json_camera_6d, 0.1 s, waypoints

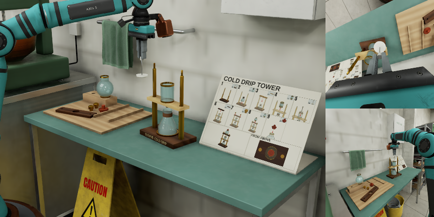R -83 -212 1722, 0 95 31, -66 -23 72, 12. Camera 1466, 0 -95 -31
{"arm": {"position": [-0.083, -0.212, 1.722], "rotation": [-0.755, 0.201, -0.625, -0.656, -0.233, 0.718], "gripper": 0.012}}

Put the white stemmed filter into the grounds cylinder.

{"arm": {"position": [-0.013, -0.200, 1.714], "rotation": [-0.727, 0.213, -0.653, -0.687, -0.218, 0.693], "gripper": 0.000}}
